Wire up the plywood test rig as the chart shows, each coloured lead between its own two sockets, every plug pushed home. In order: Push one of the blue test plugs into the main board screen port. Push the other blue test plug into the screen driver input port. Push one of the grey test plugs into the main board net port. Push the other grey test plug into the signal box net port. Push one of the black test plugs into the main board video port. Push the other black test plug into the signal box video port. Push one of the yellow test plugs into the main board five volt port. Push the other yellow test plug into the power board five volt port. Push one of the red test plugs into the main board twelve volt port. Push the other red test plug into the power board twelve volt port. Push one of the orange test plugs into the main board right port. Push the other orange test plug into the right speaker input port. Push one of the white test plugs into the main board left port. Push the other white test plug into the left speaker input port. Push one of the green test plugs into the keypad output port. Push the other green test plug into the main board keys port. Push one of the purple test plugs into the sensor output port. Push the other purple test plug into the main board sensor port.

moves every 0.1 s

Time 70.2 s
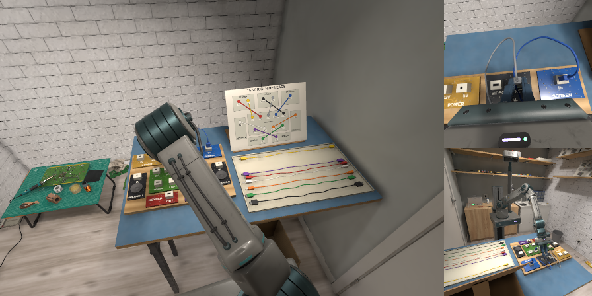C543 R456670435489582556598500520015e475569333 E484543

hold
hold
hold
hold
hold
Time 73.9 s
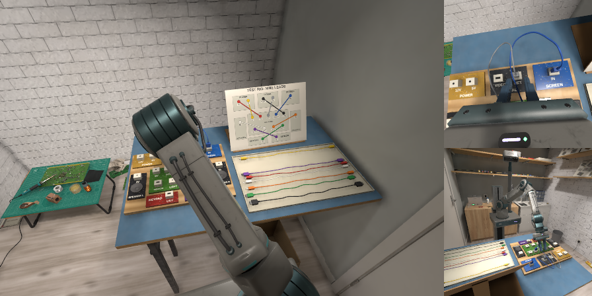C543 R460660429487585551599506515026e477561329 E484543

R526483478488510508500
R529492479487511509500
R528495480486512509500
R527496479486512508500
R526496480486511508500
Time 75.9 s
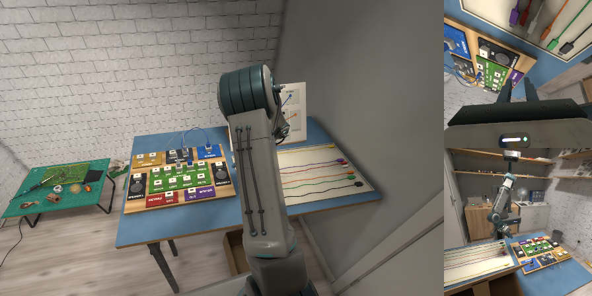C543 R516659387443582488555527421026e514551339 E484543

R526511482486511508500
R526512482487511508500e519517518
R526511482487511509500e520518518
R527511482487511509500
R527512483487511509500
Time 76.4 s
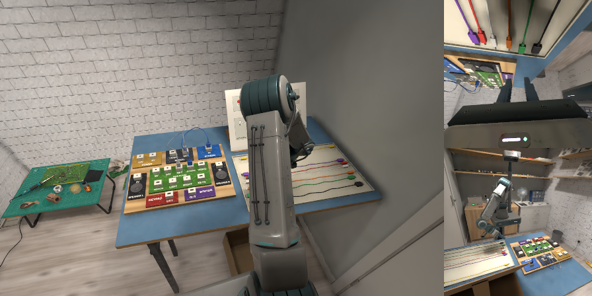C543 R530665378429568483534513407026e525560348 E484543

R525516483487511508500
R521520484488510507500
R514525488492507505500
R507526492495504503500
R501523496498502502500
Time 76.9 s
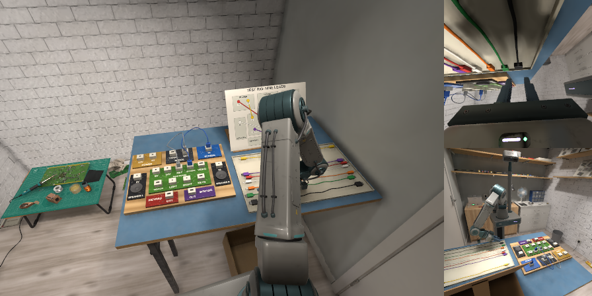C543 R538677372420558483521500402026e537572356 E484543

R498517498
R498510499
R499505500
R500502500
R500501500
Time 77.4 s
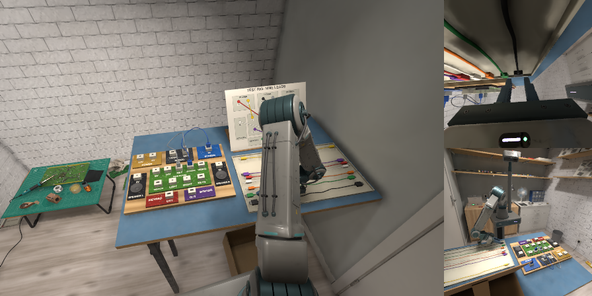C543 R537681371420557483521500402026e538576358 E484543

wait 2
R499500499
R498501499
R496502498499500500500
R496502498
R496502499e494502502
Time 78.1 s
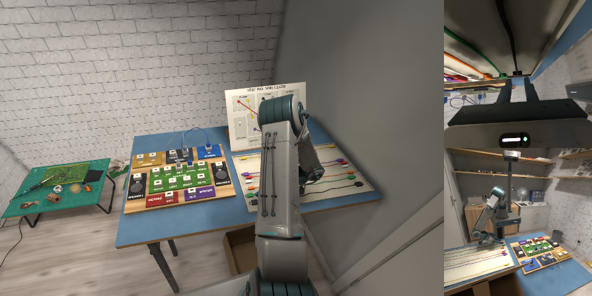C543 R536682371420557483521500402026e538576358 E484543

R496502499
R495503499
R496503499
R496503499
R497503499
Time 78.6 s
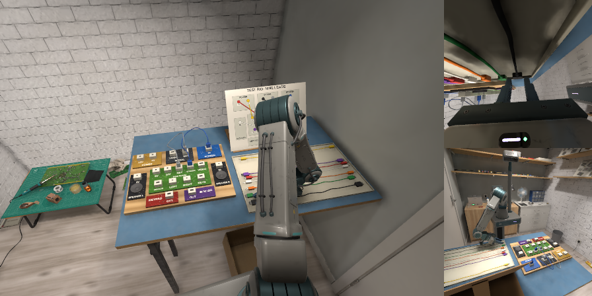C543 R534683370420557483521500402026e536577359 E484543

R498504500
R499505500
R499505500
R500505500
R500505500
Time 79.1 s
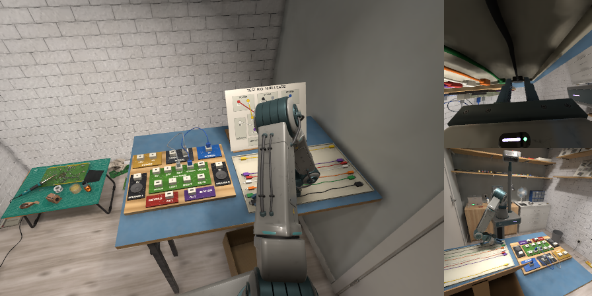C543 R533686370420557483521500402026e536579360 E484543

hold
R500500500
hold
hold
hold
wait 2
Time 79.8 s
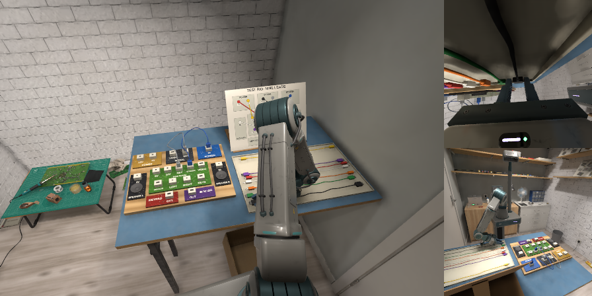C543 R533686370420557483521500402026e536579360 E484543

R500500500500500500474
hold
hold
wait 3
R500490500503497498500
R500480500507494495500
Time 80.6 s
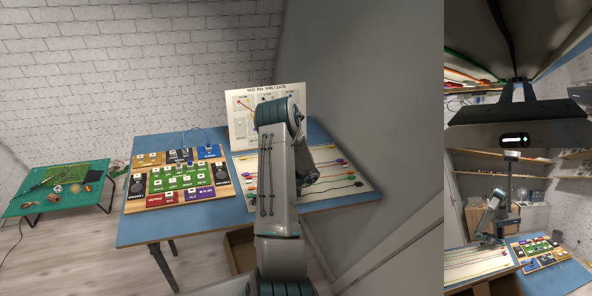C543 R533685370421558483522501402020e535577359 E484543

R497475502510491493500
R493476504512490492500
R489479507512489492500
R487482508512489492500
R485486509513489492500
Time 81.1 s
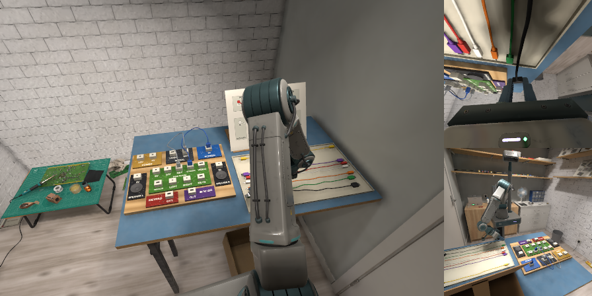C543 R529673373433572483540516410020e526561350 E484543

R485488510513489491500
R485488510513489491500
R485488511513489491500
R485489511513489492500
R484491512513489492500e481486481
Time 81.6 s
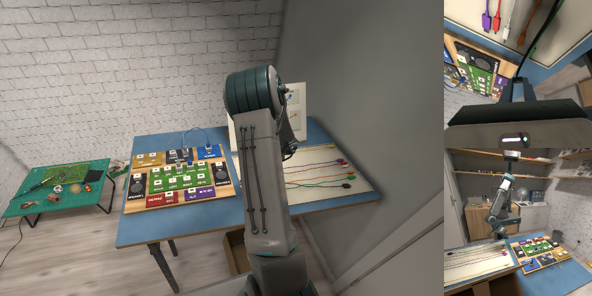C543 R521667378448585490560529426020e516551339 E484543

R483492512513489491500
R483494513512489491500
R483494513512489491500
R483496513513489492500
R482496513513490492500
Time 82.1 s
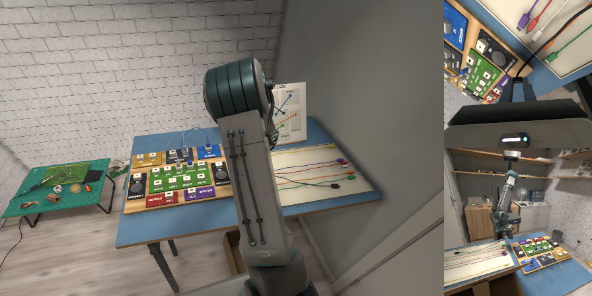C543 R512664384462593502578533447020e508545330 E484543

R482497513513490491500
R482498514513489491500
R482499514513489491500
R482500515513489492500
R482500515513489492500
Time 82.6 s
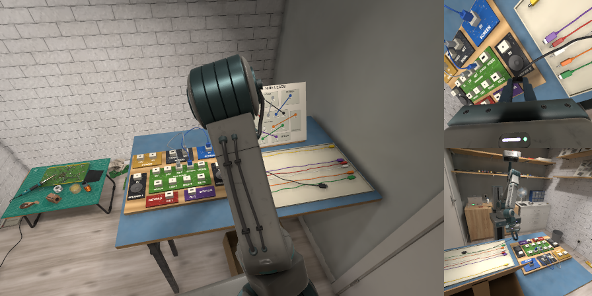C543 R502663392475595518591530471020e503542324 E484543

R482501514513489491500
R481500514513489491500
R481500514513489491500
R481501515513489492500
R480501516513489492500
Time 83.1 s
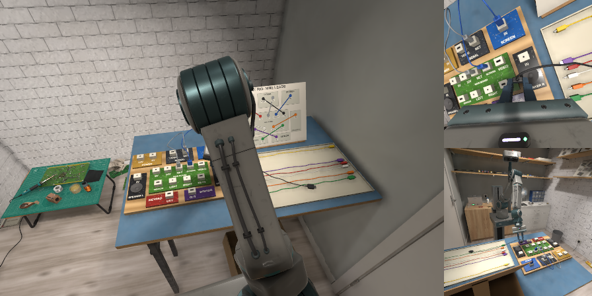C543 R492663399484592536598519497020e500542322 E484543

R480501516513489492500
R480502514512490492500
R481503514511491492500
R480505517510492494500e533510527
R478509521508493496500e519516528
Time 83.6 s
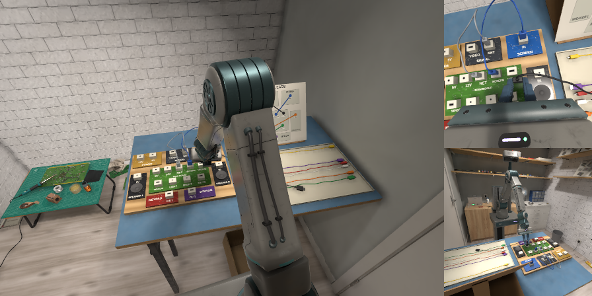C543 R482665407489584552599503516020e510544330 E484543

R482512519505496498500e506517523
R490514513502498499500
R497510507
R500506504
hold
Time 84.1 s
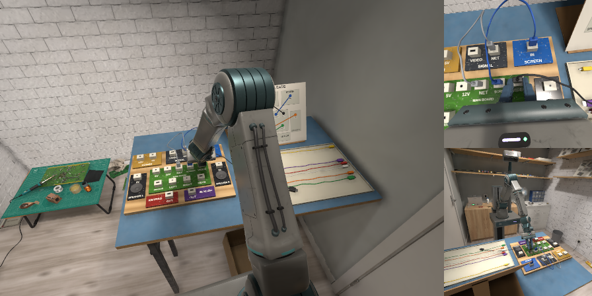C543 R477671413488582556598501520020e511551338 E484543

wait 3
R500500500
hold
hold
R500501500
R500502501
R500504501500499500500
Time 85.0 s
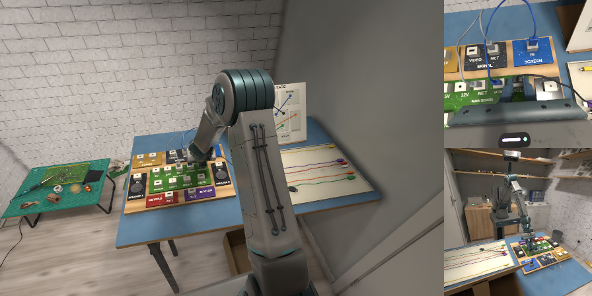C543 R477672414488582556598501520020e511551339 E484543

R500505501
R500505500
R499505500
R499507500
R500508500
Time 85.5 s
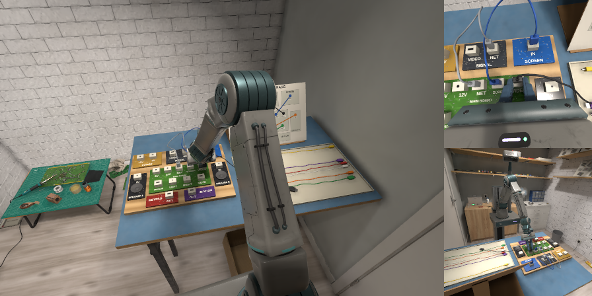C543 R477674414488582556598500521020e513553341 E484543

R500510500
R500511500
R500512500
R500509500
hold
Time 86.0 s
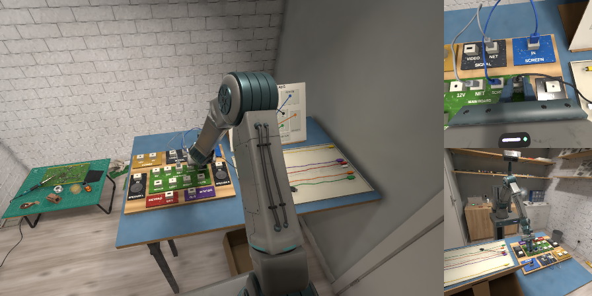C543 R477675414488581557598500521020e514554343 E484543

R500507500
R500505500
R500503500
R500502500
R500501500
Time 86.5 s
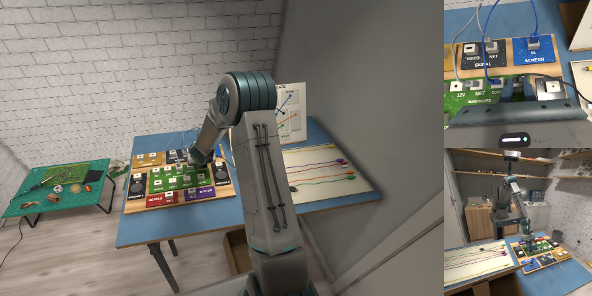C543 R477675414488582556598501521020e513554342 E484543

hold
hold
R500501500500500500510
hold
hold
R500500500
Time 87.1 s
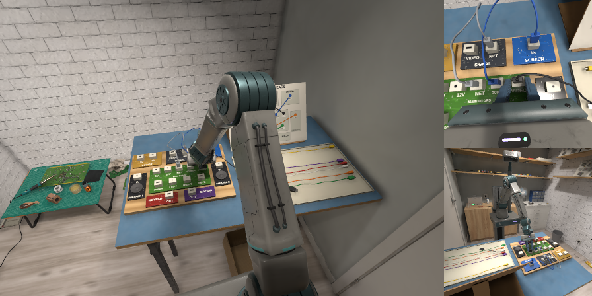C543 R477675414488582556598501521030e513554342 E484543

R500497499
R501488496499499499500
R502480494498499498497
R503480493498499498500
R505486493497499498500e479488479
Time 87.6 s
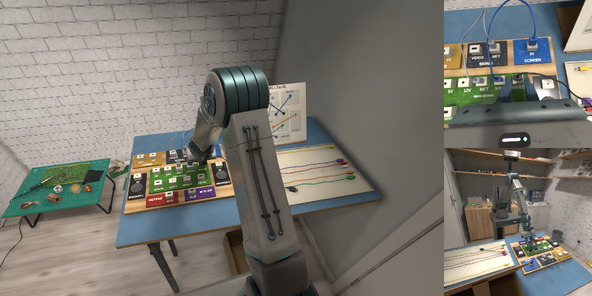C543 R478668412489584554597499522027e508549335 E484543

R506488495497498497500e470491477
R502487497499498498500e456496472
R501484497500498499500e449500468
R504485494498499498500e461501472
R509484495497498496500e476499479
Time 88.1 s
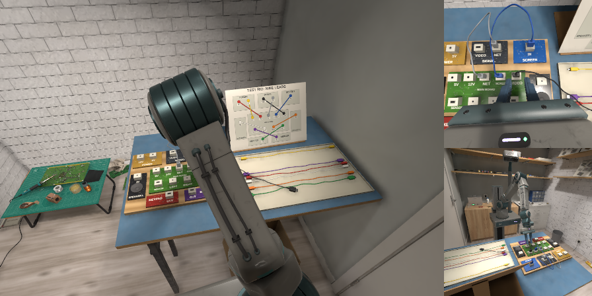C543 R480661409490586550596496526027e489546321 E484543

R519487492494495493500
R528489490490492489500
R533491489488491488500
R534494490488491487500
R535496491488491487500
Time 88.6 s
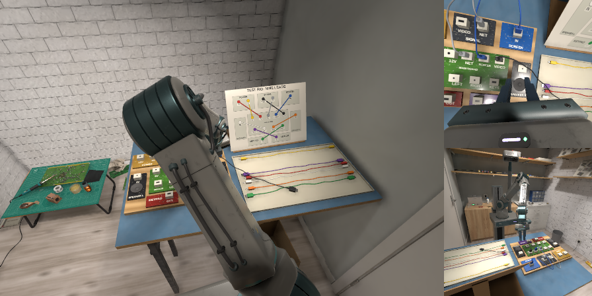C543 R495656404501594533589484542027e482547315 E484543

R534496491488491487500
R533496491489491488500
R534497491489491488500
R534498490488491488500
R533499490488490488500e494510509
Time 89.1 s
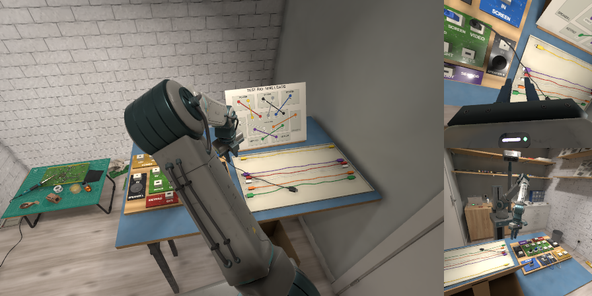C543 R513654399518597515576476560027e481550318 E484543

R533500491488490488500e493512510
R533502491488491487500e495512511
R534503492489491487500e496513512
R533504492489490488500e495514512
R532505491488490488500
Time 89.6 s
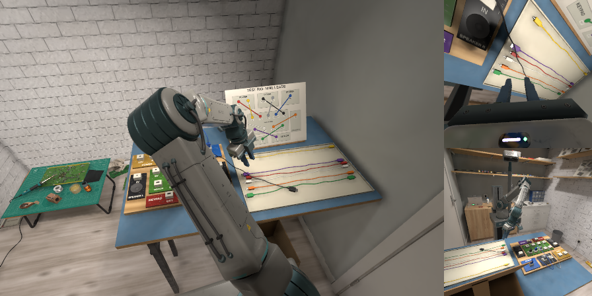C543 R530655395538592500558476578027e478556324 E484543

R533506491488491487500
R533508492489491487500
R532509492489491488500
R531510493489491488500
R531511493488490488500
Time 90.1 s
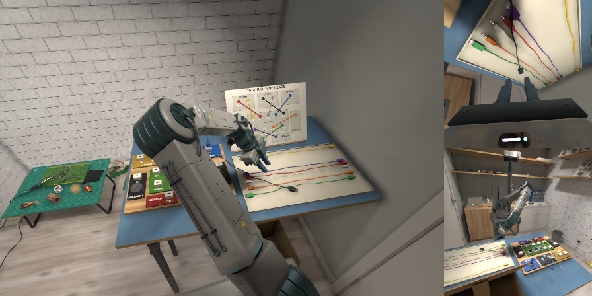C543 R547660391559580491539482590027e475565331 E484543

R531511493488490488500
R531511493489491487500e489529513
R532512493489491487500e488532513
R530515494489491488500e490533513
R528519494491492490500e493534513
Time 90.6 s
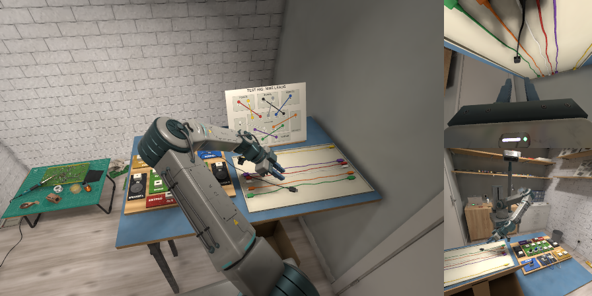C543 R562666388575565487522494597027e471580339 E484543

R523524495493493492500
R516526497495496495500
R511526498497498497500
R507522499
R503517500
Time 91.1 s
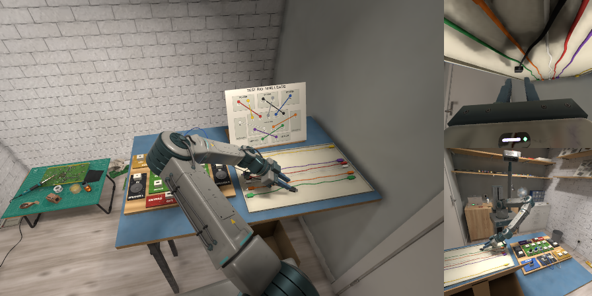C543 R570680386581557488515500599027e470595344 E484543

R501510500
R501505500
R501502500
hold
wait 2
R500500500
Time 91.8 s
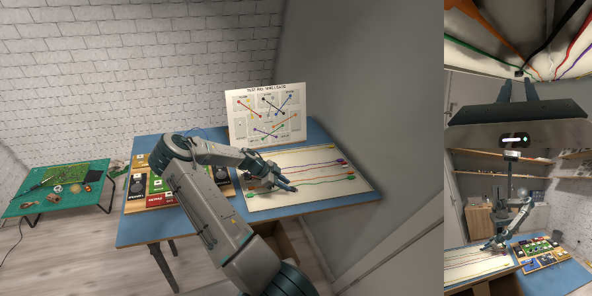C543 R571682386581557488515500599027e471597345 E484543

R502501500500503500500
R504501501500505500500
R504501501500506500500
R504501501500506501500
R504502500500506501500
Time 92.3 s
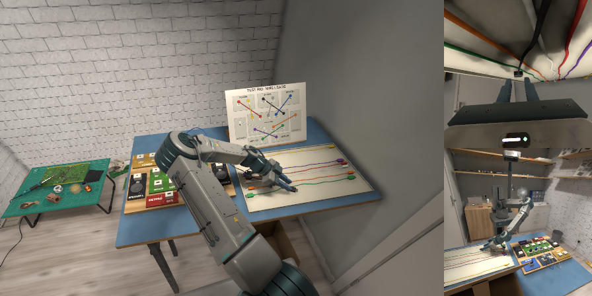C543 R573683387579557480524500597027e474598348 E484543

R504502501500505500500
R505502500500504500500
R505502500500503500500
R505503499500502500500
R504503499
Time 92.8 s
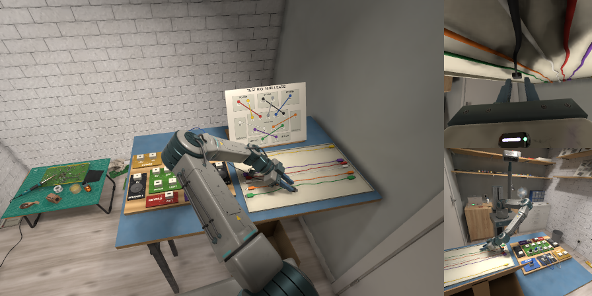C543 R575684386578557476530500596027e477599351 E484543

R504503499
R504503499
R503503499
R502504499
R501505499
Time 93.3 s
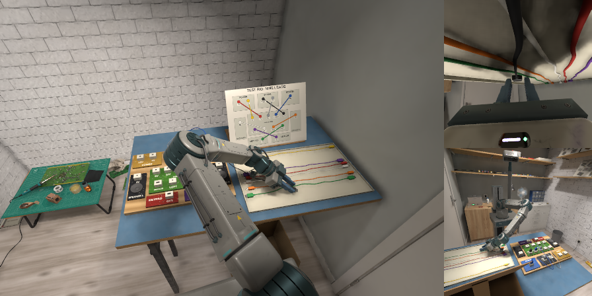C543 R577686386578557476529500596027e478600352 E484543

R501505500
R500500500
hold
hold
hold
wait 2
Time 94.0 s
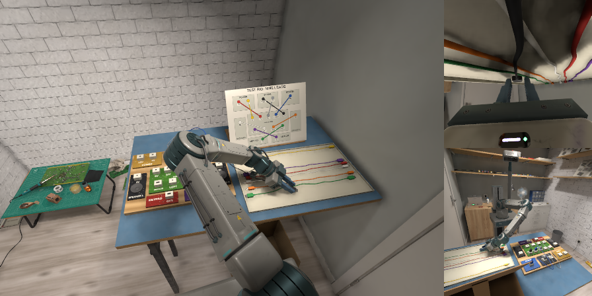C543 R576686386578557476529500596027e478601352 E484543

R500500500500500500473
hold
hold
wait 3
R500490500501500501500
R497479501502501502500
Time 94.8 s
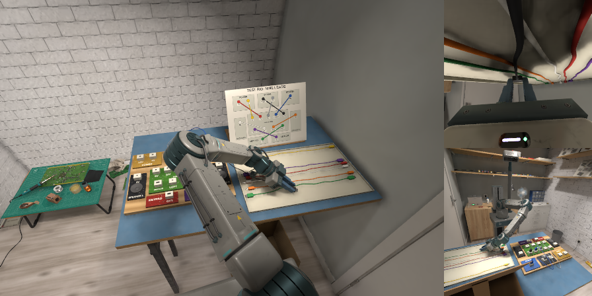C543 R576685386578558476529500596020e478599351 E484543

R487469503505504504500
R475466506508506507500
R465469509510507509500
R460474510511508510500e498463481
R458478511512508511500e498468481
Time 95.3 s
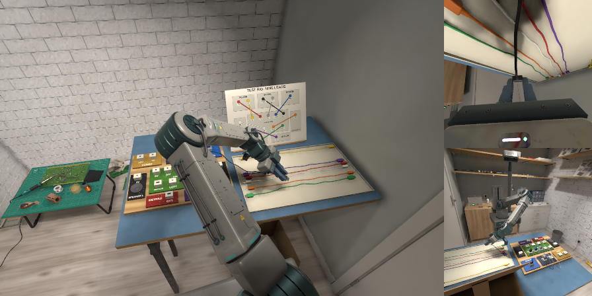C543 R563669389568570478539490591020e478580344 E484543

R457479511512509512500
R457479511512509512500
R457480512512508511500
R456482513512508511500
R455484513512509511500e499481482
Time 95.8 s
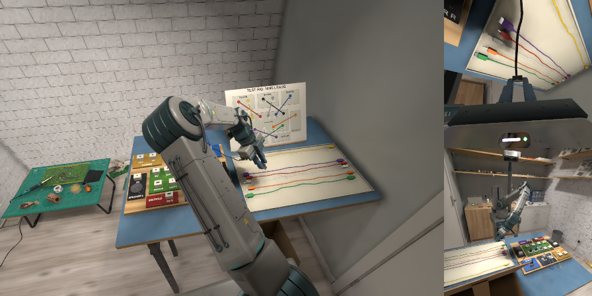C543 R540658395549586487556481581020e479565334 E484543

R454487513512509511500e497485483
R453490514513508511500e497487484
R452493514513508512500e497488485
R452495514512508512500
R452497515512508511500
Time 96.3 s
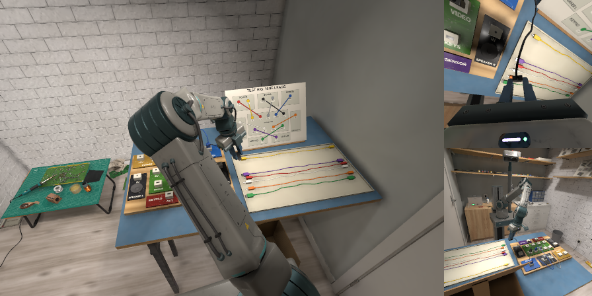C543 R515653402529596501572478566020e477558326 E484543

R451500516513508511500
R451501515513508511500
R452501515512508511500
R452501515512508512500e491501490
R452502515513508512500
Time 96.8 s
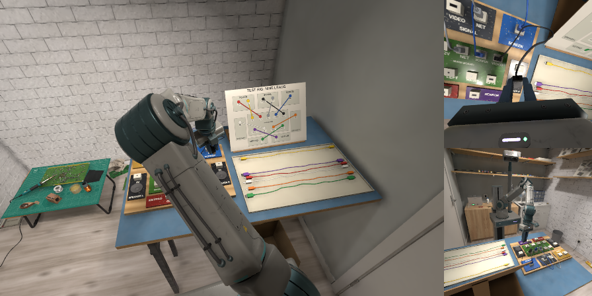C543 R489654410511597520585481549020e473557320 E484543

R452501515513508511500
R452500515513508511500
R452500516513508511500
R452500515513508511500
R451500515513508511500
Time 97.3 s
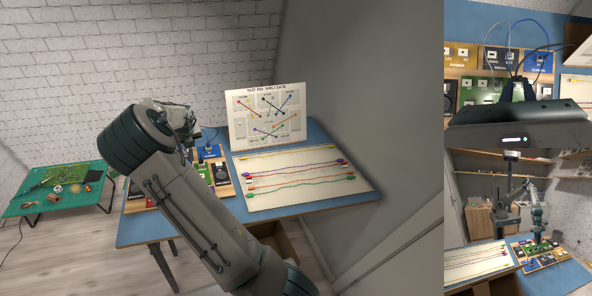C543 R464654418497591541594489532020e468560316 E484543

R452503516512508511500e484514495
R456513517511507510500e483520501
R463524518509505508500e485525508
R476531517
R489533515
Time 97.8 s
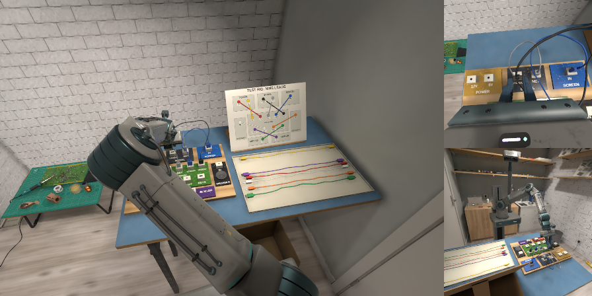C543 R443662426489582556598500520020e460571318 E484543

R497526513
R499518510
R499509505
R500504502
R500501501
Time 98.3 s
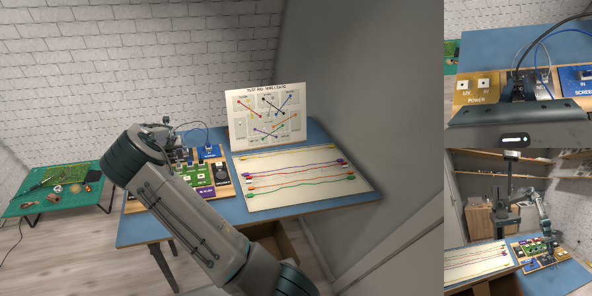C543 R442671430489582556598500521020e459577323 E484543

hold
hold
hold
R501500500
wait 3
R503503502500500501500
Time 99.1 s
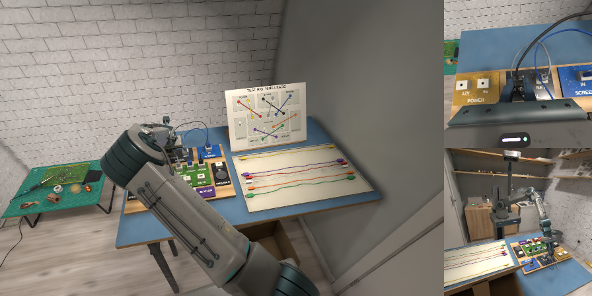C543 R442671431488582556598500521020e459578323 E484543

R504506503
R500505500
R492502495
R488500492
R489500494
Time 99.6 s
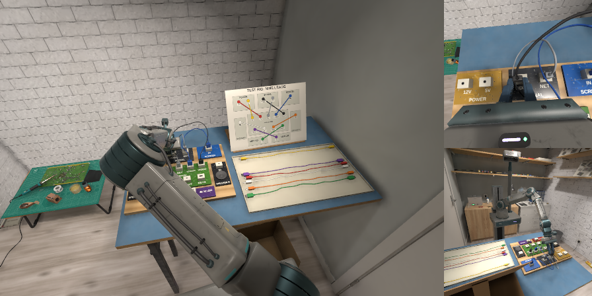C543 R439673429488582556598500521020e459578323 E484543

R497499498
R503499502
R507498504
R507499504
R506499503
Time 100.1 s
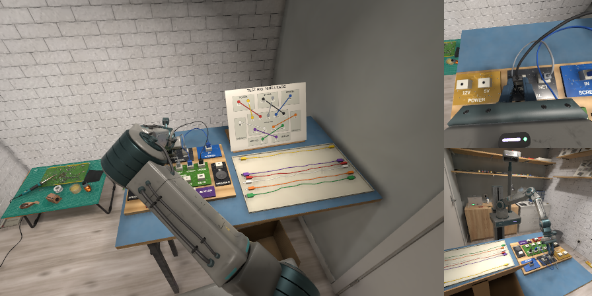C543 R441673430488582556598500521020e459578324 E484543

R504499502
R502499501
hold
hold
R501501500
R502502501
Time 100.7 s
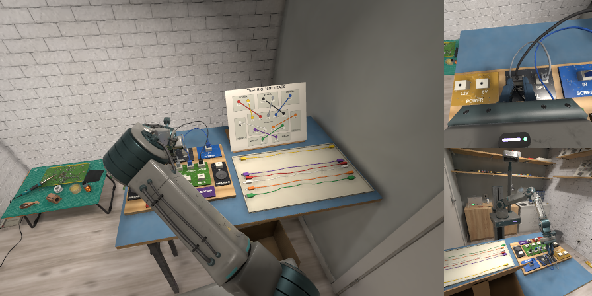C543 R442673431488582556598500521020e460577325 E484543

R502504501
R501505501
R500505500
R500506500
R500508500
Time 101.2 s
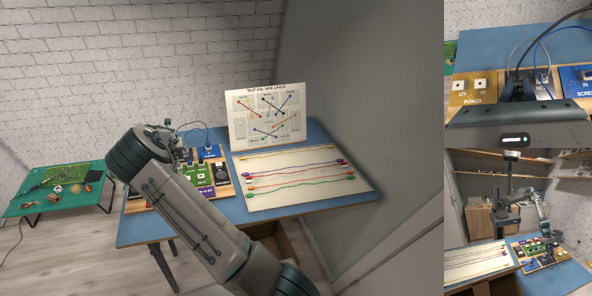C543 R442674431488581557598500521020e460578326 E484543

R500510500
R500512500
R500514500
R500515500
R500516500
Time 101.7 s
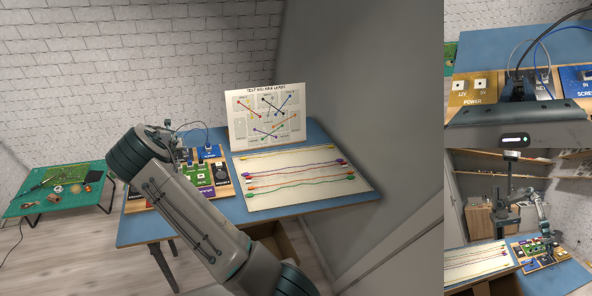C543 R442674432488581558598500521020e460578326 E484543

hold
R500514500e496510502
R500511500e496509501
R500509500e498506502
hold
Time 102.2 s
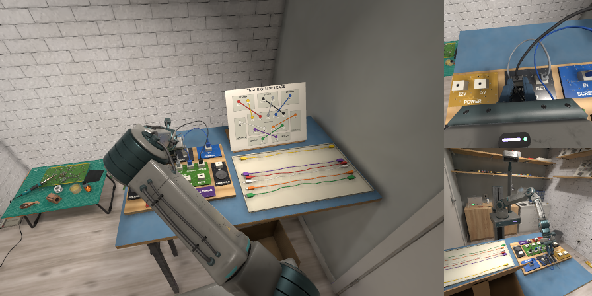C543 R442673431488581557598500521020e460578325 E484543

R500508500
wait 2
R500509500
R499511500
R499513500
R499515499497500500500
R498516499
R498517499
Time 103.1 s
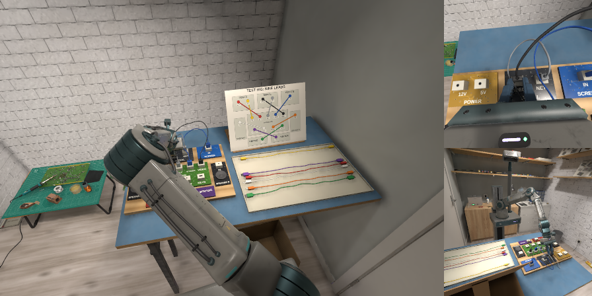C543 R442674432488581558598500520020e459578326 E484543

hold
R499515499
R499513499
R499511499
R499510499
hold
